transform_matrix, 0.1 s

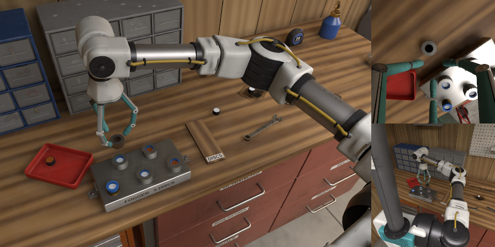R 630 131 84, -1 0 -100, -97 -25 1, 48, tips 0 -30 199, 26 15 199, -26 15 199. Camera 64 313 725, 56 -42 -72, -57 -82 4
matrix: 0.248 -0.969 -0.008 0.630 -0.969 -0.248 0.004 0.131 -0.006 0.006 -1.000 0.084; gripper: 0.048; thumb: 0.000 -0.030 0.199; index: 0.026 0.015 0.199; middle: -0.026 0.015 0.199

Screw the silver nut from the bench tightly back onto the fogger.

matrix: 0.248 -0.969 0.000 0.661 -0.969 -0.248 0.002 0.114 -0.002 -0.001 -1.000 0.056; middle: -0.027 0.015 0.199
